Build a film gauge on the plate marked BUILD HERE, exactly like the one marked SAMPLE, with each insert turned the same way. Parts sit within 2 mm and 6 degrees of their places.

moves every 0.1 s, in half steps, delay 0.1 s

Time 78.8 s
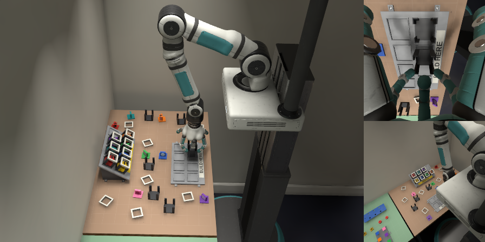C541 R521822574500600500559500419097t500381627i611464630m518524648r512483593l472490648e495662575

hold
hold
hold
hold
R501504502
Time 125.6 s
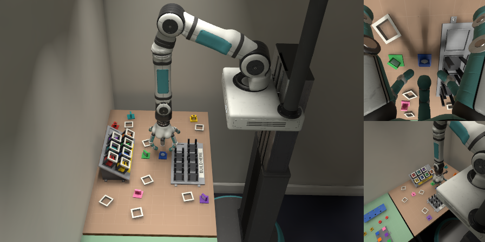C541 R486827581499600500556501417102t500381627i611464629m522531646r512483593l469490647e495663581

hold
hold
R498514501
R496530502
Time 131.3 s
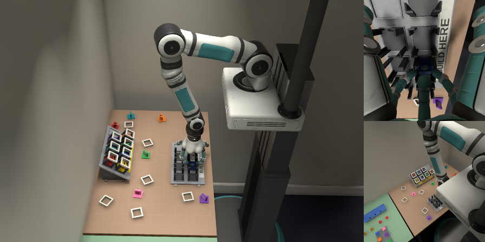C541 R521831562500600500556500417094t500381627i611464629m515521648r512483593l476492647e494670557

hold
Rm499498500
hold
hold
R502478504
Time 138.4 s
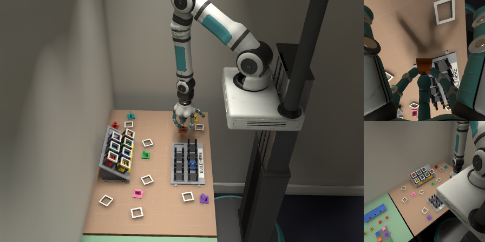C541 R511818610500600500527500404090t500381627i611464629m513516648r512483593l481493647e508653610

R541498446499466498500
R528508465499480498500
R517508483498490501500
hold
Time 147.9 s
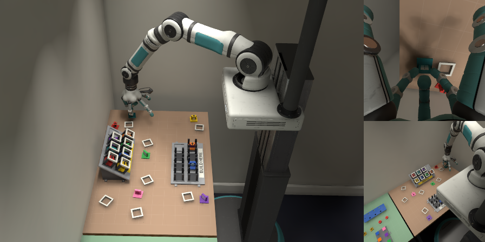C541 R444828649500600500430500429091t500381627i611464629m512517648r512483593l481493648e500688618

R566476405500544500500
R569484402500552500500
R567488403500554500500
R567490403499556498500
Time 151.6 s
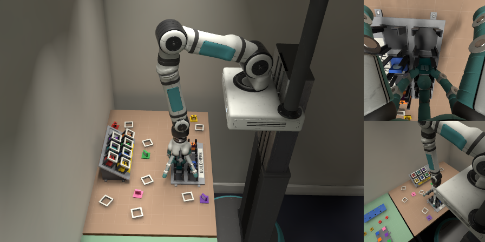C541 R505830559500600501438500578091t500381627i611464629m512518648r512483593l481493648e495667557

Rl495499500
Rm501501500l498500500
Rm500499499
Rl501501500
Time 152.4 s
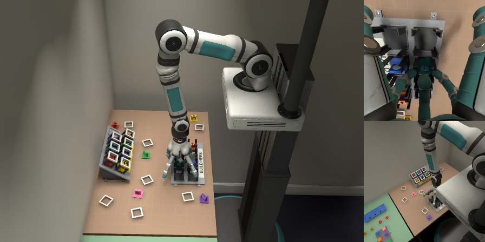C541 R505831559500600500438500578094t500381627i611464629m515521647r512483593l476492647e495667557

R503500505
hold
hold
Rl499500501
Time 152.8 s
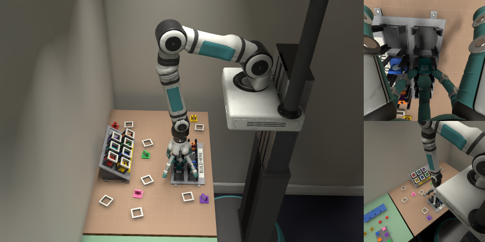C541 R506831559500600500438500578094t500381627i611464629m515521647r512483593l476492647e495667557

Rl499499501
R501494502
R501478502
R503456505
R509434524l500500499
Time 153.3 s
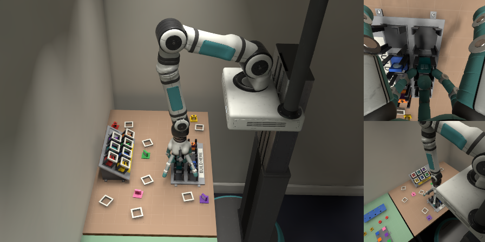C541 R505829559500600500438500578094t500381627i611464629m515521647r512483593l476491648e496665557

R514426549
R519452584m501500500l499500499
R525484610
R528500622500498500500
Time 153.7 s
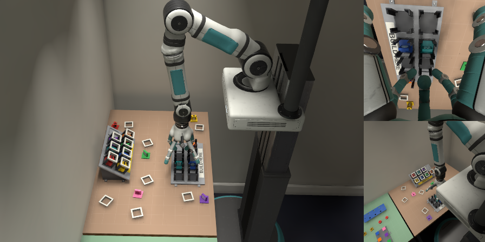C541 R508816570500600500438500578094t500381627i611464629m515521647r512483593l476491647e501652570

R528502622m500501500
R530504621
R530506621503500501500
R529510623503498501500
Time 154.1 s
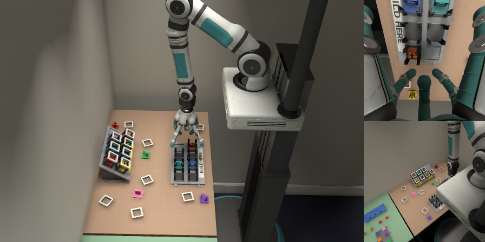C541 R513816596500600499437500578094t500381627i611464629m515521647r512483593l475491647e505652600

R528512626
R529514628
R531514627
R527514620503500501500
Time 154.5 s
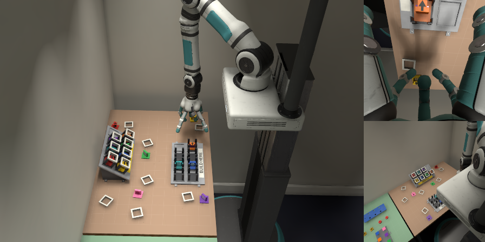C541 R520818624499600500436500577094t500381627i611464629m515522647r512483593l475491647e519654625

R524518608
R517528574502498499500
R506536537
R500528513
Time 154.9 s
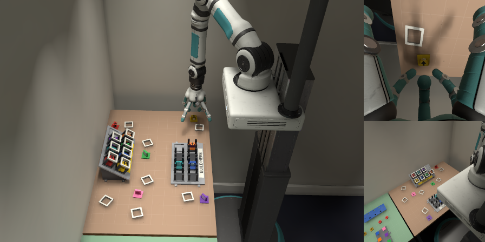C541 R525823647499600500436499577094t500381627i611464629m515522647r512483593l475491647e530659639

hold
hold
hold
hold
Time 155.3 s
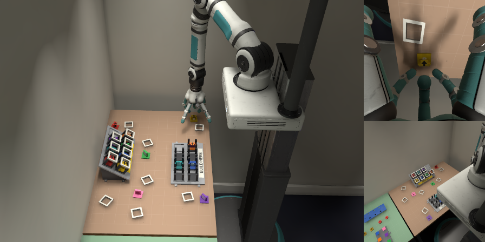C541 R525827649499600501436499577094t500381627i611464629m515522647r512483593l475491647e530663641

hold
R502500495
hold
R501498497
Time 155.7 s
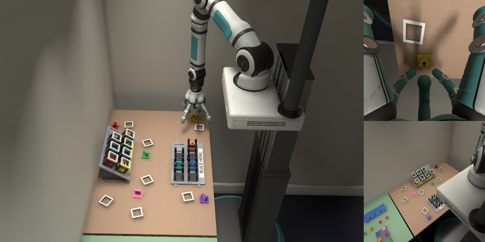C541 R525827648499600501436499576094t500381627i611464629m515522647r512483593l475491647e530663641

hold
hold
R502514499
R504530498
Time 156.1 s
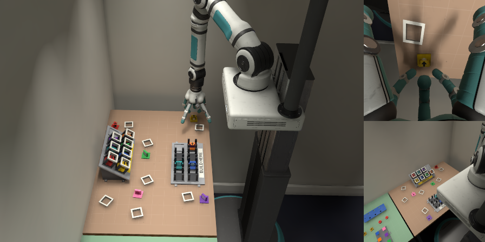C541 R525827648499600501436499577094t500381627i611464629m515522647r512483593l475491647e530663641

R504532498
R502524499
R499512498
hold
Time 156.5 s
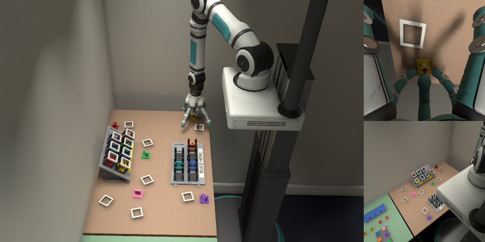C541 R525834648500600501436499577094t500381627i611464629m515522647r512483593l475491647e529669643

R502498499
hold
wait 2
Rm497495500l506502500
hold
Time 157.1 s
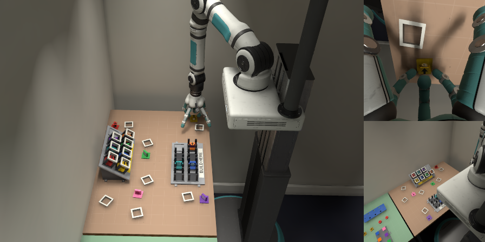C541 R525834648499600501436499577094t500381627i611464629m515522647r512483593l475491647e528669643

Rm496494499l506502500
Rm497496499l504502499
Rm496495499l506503499
Rm495494498l507504498
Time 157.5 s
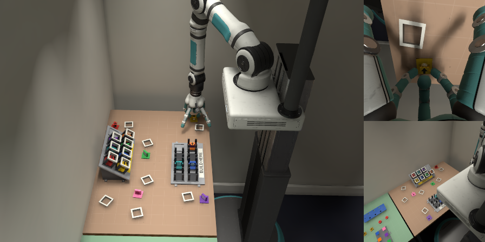C541 R525834648499600501436499577091t500381627i611464629m513518647r512483593l479493647e528669643

Rm495493498l507504498
Rm493492496l509506496
Rm492492495l510506495
Rm491492494l511507494
hold
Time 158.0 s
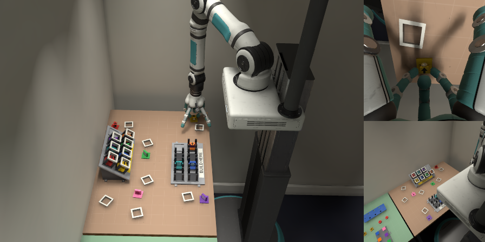C541 R525834648499600501436499577090t500381627i611464629m513516648r512483593l481493648e529669643

hold
R502488499
R502474495500498500500
R499460474500486500500
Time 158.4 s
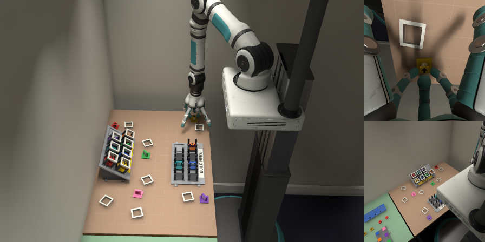C541 R525833648499600501436499577090t500381627i611464629m513516648r512483593l481493648e529668643

R500454447500470500500
R498462426502452499500
R497476413502440499500
R497482413500434500500
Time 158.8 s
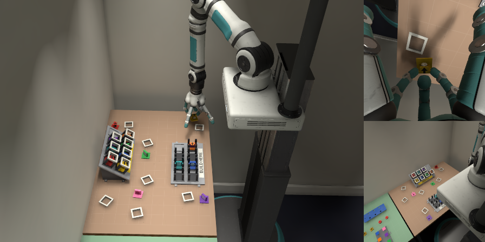C541 R525824638499600501420499560090t500381627i611464629m513516648r512483593l481493648e526660636

R500484419499432498500
R499484423499432498500
R498484426500430500500
R499484428498430501500
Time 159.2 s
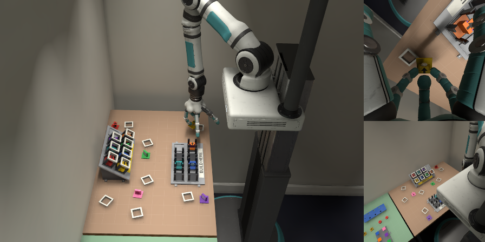C541 R524821620500600502401500513090t500381627i611464629m513516648r512483593l481493648e517657625

R499486428498430501500
R498490430500430500500
R499492432499430498500
R499494432499430498500
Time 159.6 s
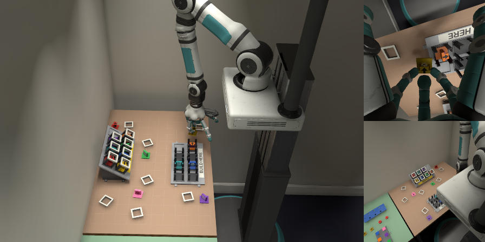C541 R523818604499600501409500459090t500381627i611464629m513516648r512483593l481493648e508655612

R499496432500430500500
R501496431500430500500
R501496431498430501500
R499496432498430501500
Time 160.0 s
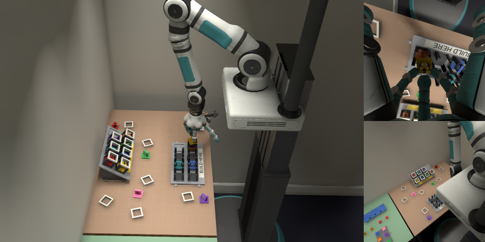C541 R523817589500600501443501418090t500381627i611464629m513516648r512483593l481493648e501655594

R499496432499430498500
R499496428499430498500
R498496426498430501500
R499496421498432501500
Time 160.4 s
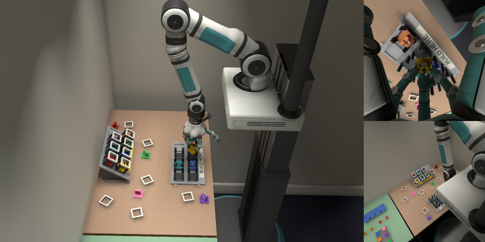C541 R522817573500600501494501400090t500381627i611464629m513516648r512483593l481493648e499655571

R499496421497436499500
R498496426497442499500
R497498433498452501500
R499506450500466500500
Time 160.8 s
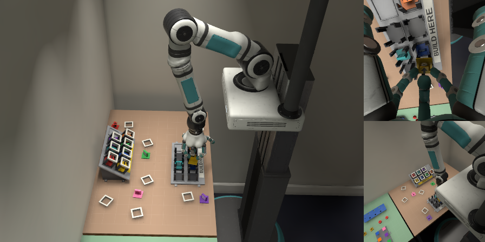C541 R522816557500600500538500407090t500381627i611464629m513516648r512483593l481493648e504653549

R500512467500480500500
R501510484498490501500
hold
hold
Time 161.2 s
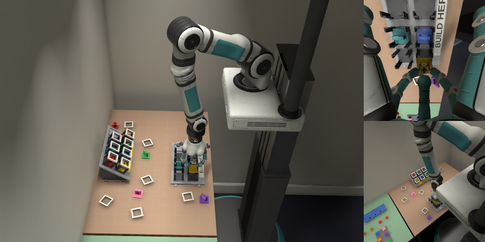C541 R521818546500600500559501419090t500381627i611464629m513516648r512483593l481493648e507655539

hold
hold
hold
R502498504
hold
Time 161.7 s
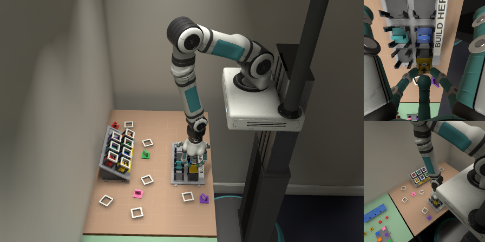C541 R521818546500600500559500419090t500381627i611464629m513516648r512483593l481493648e507655539

R502498504
hold
hold
R503506501500504500500
R503512501500506500500
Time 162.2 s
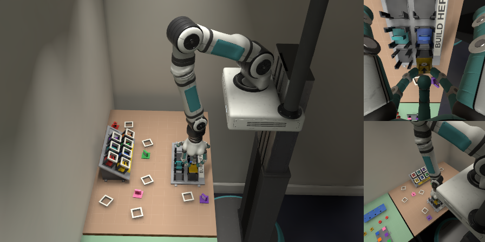C541 R521818547500600500559500419090t500381627i611464629m513516648r512483593l481493648e507655540

R502514499
R502516499
R503526501
R504534503
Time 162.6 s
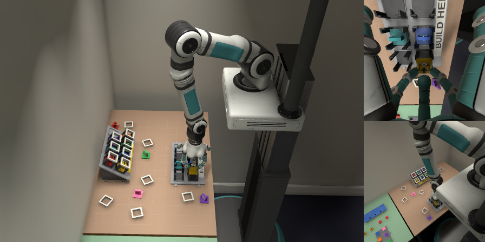C541 R521821546500600500557500417090t500381627i611464629m513516648r512483593l481493648e505659538

R502534504
R501528502
R501520502
R504512503
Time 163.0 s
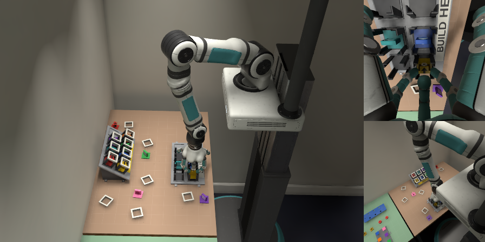C541 R521829546500600500556500417090t500381627i611464629m513516648r512483593l481493648e502667537

hold
hold
Rm503504500l495498500
Rm503505500
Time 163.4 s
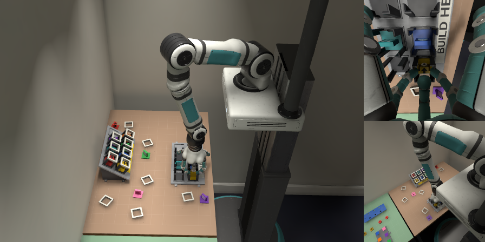C541 R522830546500600500557500417090t500381627i611464629m513516648r512483593l481493648e501669536

Rm503505500l494498500
Rm503504500l495498500
Rm501502500l498500500
Rm500501499l500500499
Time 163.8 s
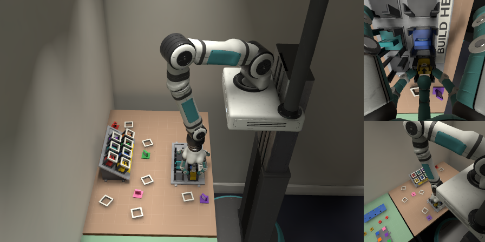C541 R522831546500600500557500417094t500381627i611464629m516521648r512483593l475491648e501669536

Rl501501499
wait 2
R501478502
R498456505500502500500l499500500
R487442524500508500500
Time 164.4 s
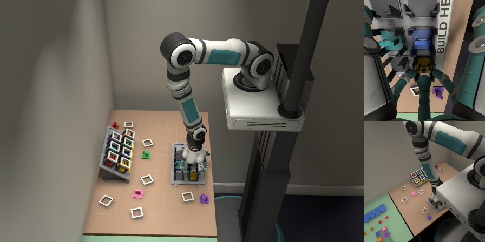C541 R521829546500600500557500418094t500381627i611464629m516521647r512483593l476492647e502667537

R471442547500514500500
R450462572498524501500
R437484587499532503500
R430494592501538502500
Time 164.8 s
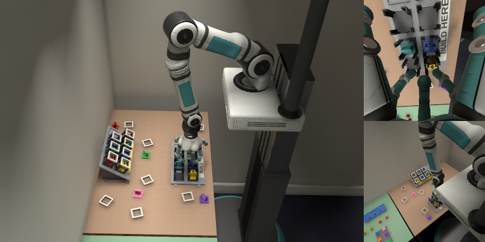C541 R516818553500600500550500413094t500381627i611464629m516521647r512483593l475492647e502655553

R429494588501542502500
R427494585501544502500
R425494581502548504500
R423494580500550504500
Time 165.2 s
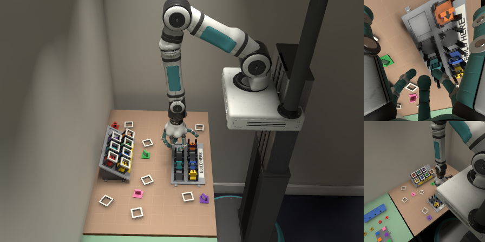C541 R498817575498600500517500401094t500381627i611464629m516521647r512483593l475492647e500652576

R421494577499548503500
R420494575499550503500
R419494573499552503500
R419494573499550503500
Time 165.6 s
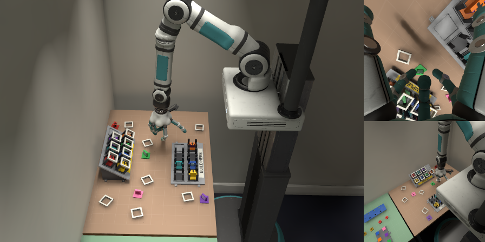C541 R480816592496600500479500402094t500381627i611464629m516521647r512483593l475492647e501653588

R418494569500550504500
R414494567500550504500
R411494564499548503500
R408498563497546504500
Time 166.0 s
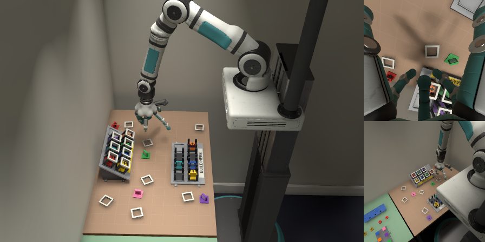C541 R461815607495600501443498418094t500381627i611464629m516521647r512483593l475492647e501657596

R407508561497544504500
R407522557497540504500
R407532552500536504500
R416534546500530504500
